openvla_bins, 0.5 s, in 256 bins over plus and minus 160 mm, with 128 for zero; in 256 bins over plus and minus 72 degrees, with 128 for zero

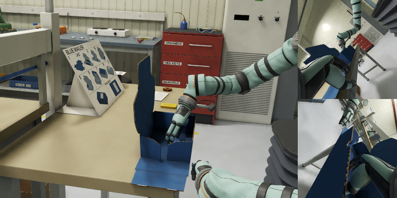R 87 135 1085, -25 90 36, -50 20 -84, 49, tips 10 7 104, 16 68 105, 4 69 105. L 131 224 835, -11 64 76, 7 76 -64, 26, tips 13 -20 104, 18 -59 105, 3 -59 105. Base. Camera 1255, 4 -96 -29

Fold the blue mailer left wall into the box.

128 128 128 128 128 128 149 128 128 128 128 128 128 128 128 128 117 162 161 162 113 131 81 128 128 128 128 128 128 128 128 128 128 128 128
